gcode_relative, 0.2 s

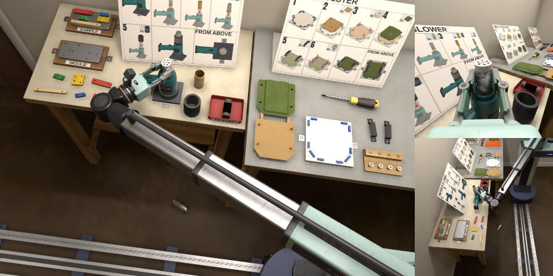R 706 -607 952, -70 -71 8, -71 71 -1, 28. Base. Camera 566 11 1860, -2 -40 -92, -99 -12 7

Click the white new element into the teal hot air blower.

G91 G1 X0.1 Y0.0 Z2.0 A0.0 B0.0 C0.0 S0.7
